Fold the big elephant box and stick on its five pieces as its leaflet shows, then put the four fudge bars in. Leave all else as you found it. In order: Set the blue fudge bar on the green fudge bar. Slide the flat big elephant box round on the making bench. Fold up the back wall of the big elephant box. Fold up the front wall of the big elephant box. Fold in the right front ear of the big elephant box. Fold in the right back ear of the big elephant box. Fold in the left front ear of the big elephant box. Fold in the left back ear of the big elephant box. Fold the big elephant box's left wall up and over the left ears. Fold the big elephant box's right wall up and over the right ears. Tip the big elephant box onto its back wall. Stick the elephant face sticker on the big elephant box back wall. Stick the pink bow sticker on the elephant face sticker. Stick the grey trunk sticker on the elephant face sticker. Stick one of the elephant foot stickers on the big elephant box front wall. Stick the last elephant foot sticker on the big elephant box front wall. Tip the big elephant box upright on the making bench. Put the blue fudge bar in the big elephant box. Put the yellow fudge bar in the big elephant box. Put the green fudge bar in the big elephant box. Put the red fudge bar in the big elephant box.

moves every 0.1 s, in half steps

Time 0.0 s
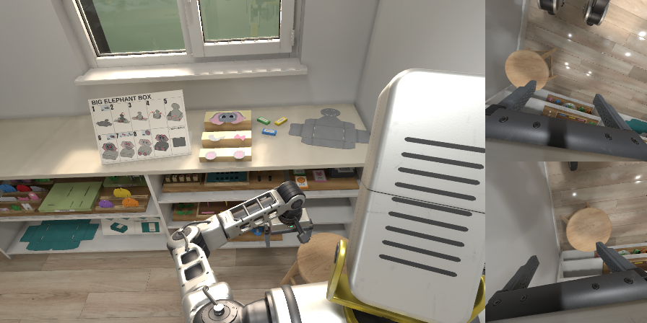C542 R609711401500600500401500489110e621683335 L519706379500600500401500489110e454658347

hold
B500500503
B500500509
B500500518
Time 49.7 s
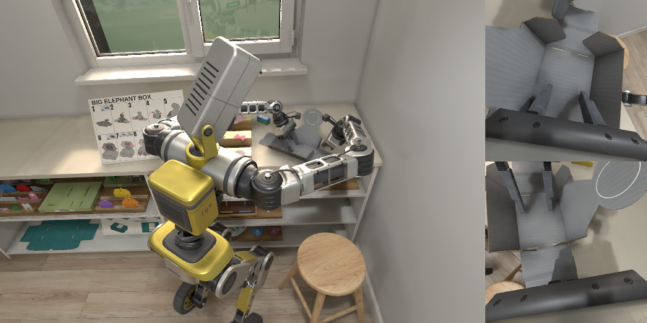C542 R575720513473583548555473579000e574657417 L545729520544585470443500418051e452671517

R433464493470500518540 L464438516506500500478
R420484507468500520529 L445448512518500501500
R423504513475500518527 L429458503531498502486
R434530521488500516500 L419470490537498501500
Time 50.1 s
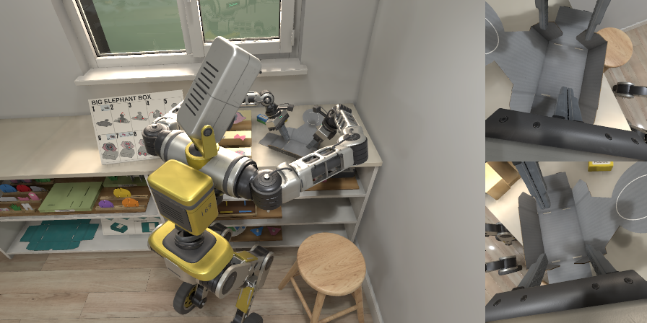C542 R561714512463587532557494582073e570652426 L536717523544587479444508418000e438661525

R449550526499500513500 L413478482535498500500
R470562521 L419500466524500500500e433460514
R488560510503500503500 L433522454510500501500
R497550503 L457540461503500503500
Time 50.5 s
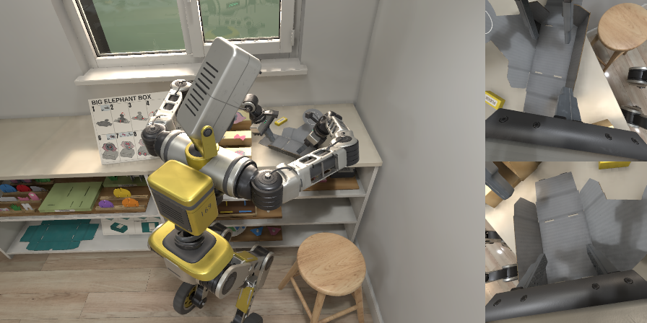C542 R552726516457585530557500582076e567660431 L517715517544590499445526421000e423653528

R500538500 L481548480
R500522500 L494536492
hold
hold
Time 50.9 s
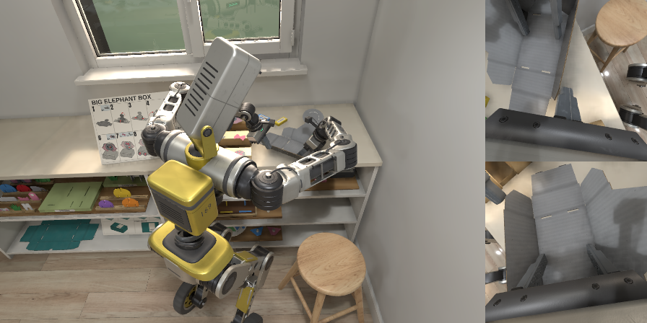C542 R552730516456584531557500582076e567663431 L514722514543590500445526421000e422656528

hold
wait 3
L500502503
L502502504
hold
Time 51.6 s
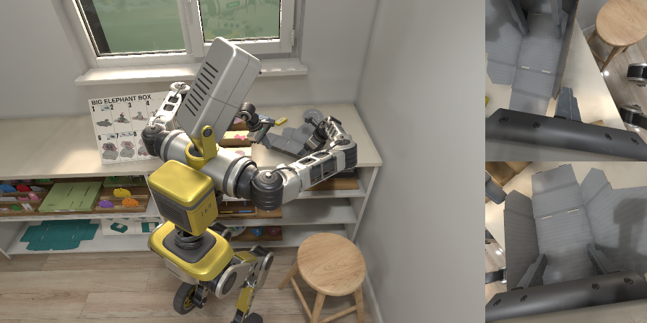C542 R552730516456584531557500582076e567663431 L514722514543590500445526421000e422656528

hold
hold
L506508520494502497500
L513514539490502496500
L523508546484502494500
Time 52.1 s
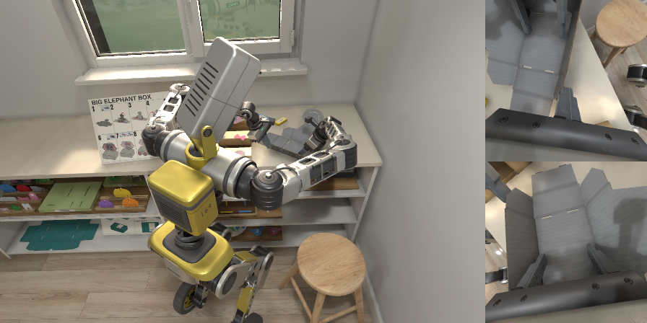C542 R552730516456585531557500582076e567663431 L515723518544590496445524420000e421658528

L535496538480504492500
L545494525474504495500
L554498509473502497500
L556506492477502501500
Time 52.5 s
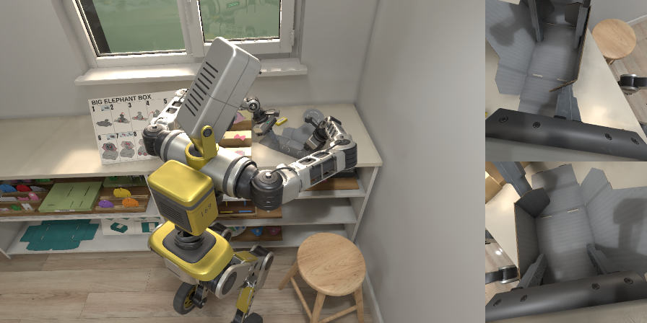C542 R552730517456585531557500582076e567663431 L524723523547586479443511418000e428664527

L552512480482500505500
L540518466486500506500
L525520464493500505500
L501504496500500500500
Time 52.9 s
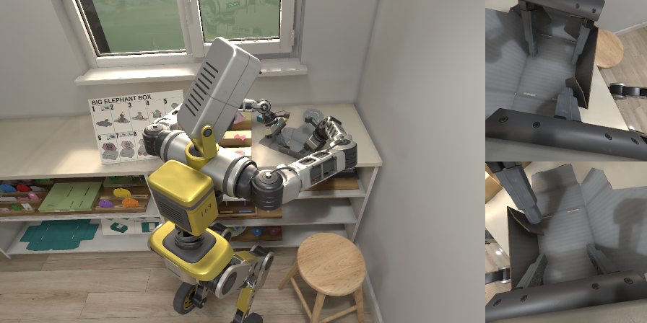C542 R552730517456584531557500582076e567663431 L532725518544585470443501418000e438668524

L479486532507500495500
L455480543517498494500
L445484530521498495500
L464482530515500498500
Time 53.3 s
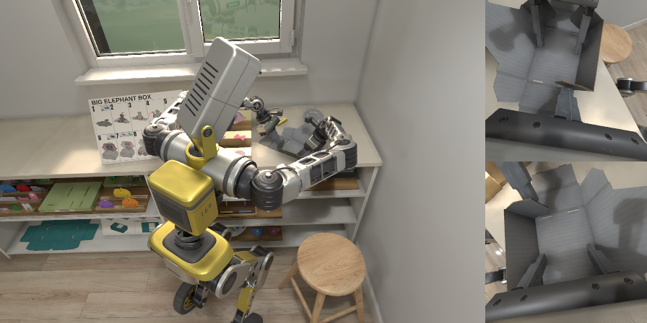C542 R552730517456584531557500582076e567663431 L525723524547586479444511418000e428665527

L493476540508500500500
L521472557510498498500e521480498
L537470572520498496500
L553476579532496494500
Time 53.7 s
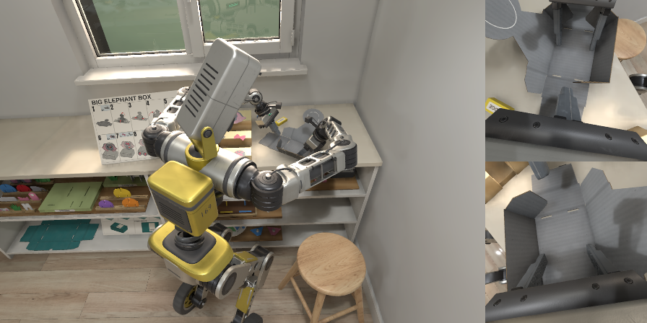C542 R552730517456584531557500582076e567663431 L527717535549587488445520419000e431661527

L560482580538496494500
L563492580535496494500
L557504577528496493500
L548526563517496497500
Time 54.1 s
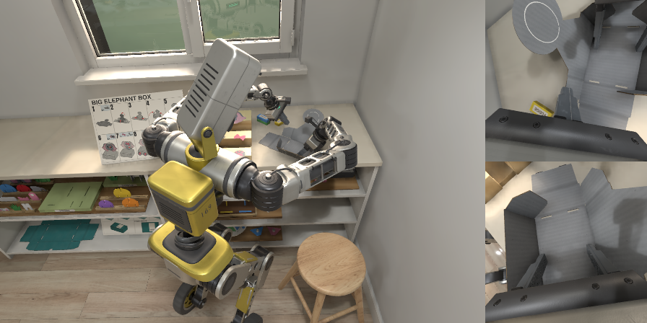C542 R552730517456584531557500582076e567663431 L539715551552585510448541425000e443660523

L534542548507498498500
L516552523
L502550504
L480528487496502499500
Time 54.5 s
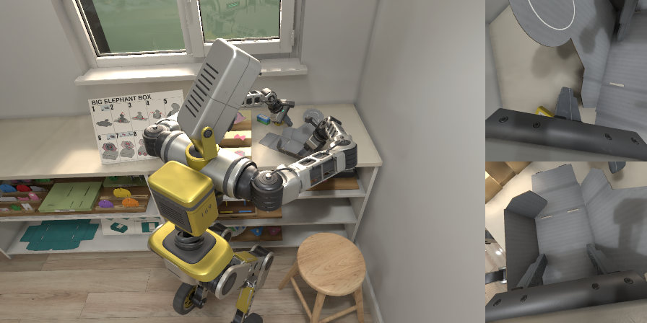C542 R552730517456584531557500582076e567663431 L544724557553584513449544426000e451667518

L462506470491504498500
L459490459486504498500
L468492446480506498500
L489496438472506498500
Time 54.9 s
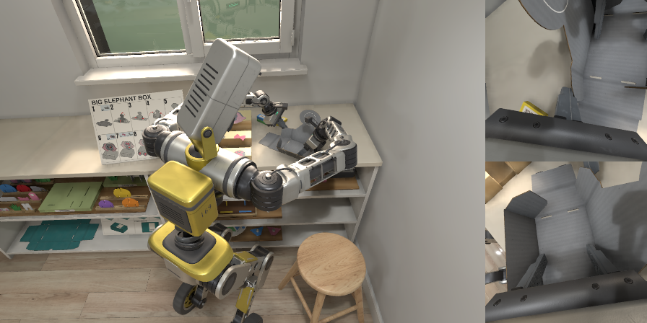C542 R552730517456584531557500582076e567663431 L536723549555584503447538424000e439666524

L507498436465506500500
L528504444470506503500
L539512455479504505500
L547522470487500505500
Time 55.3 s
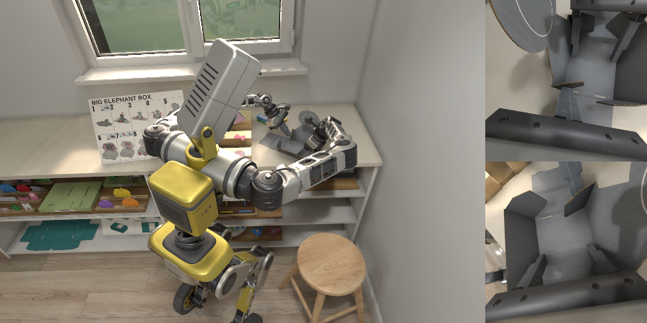C542 R552730517456585531557500582076e567663431 L540723538553583484444521420000e444669521

L545524484494500503500
L508506500500500500500
L467484513504500498500
L446478535514498497500
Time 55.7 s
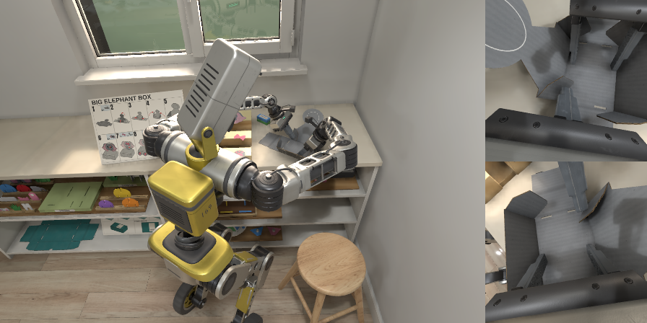C542 R552730517456584531557500582076e567663431 L544725536553583483444519419000e446669520

L451484544520498496500
L453482539514498499500
L449480526505498507500e460470517
L434480518503496532500
